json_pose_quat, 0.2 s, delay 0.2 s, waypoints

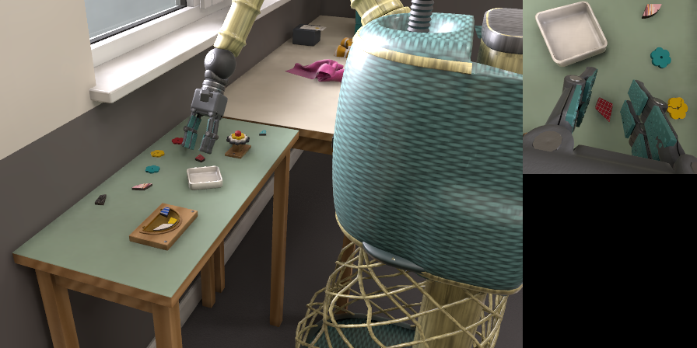R 585 -34 54, 7 54 -84, 99 -12 0, 44. Camera -25 1136 680, 30 -82 -48, -94 -35 2
{"arm": {"position": [0.585, -0.034, 0.054], "rotation": [0.189, -0.716, -0.637, -0.214], "gripper": 0.044}}

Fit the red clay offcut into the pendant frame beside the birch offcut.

{"arm": {"position": [0.585, -0.034, 0.034], "rotation": [0.190, -0.717, -0.636, -0.214], "gripper": 0.035}}
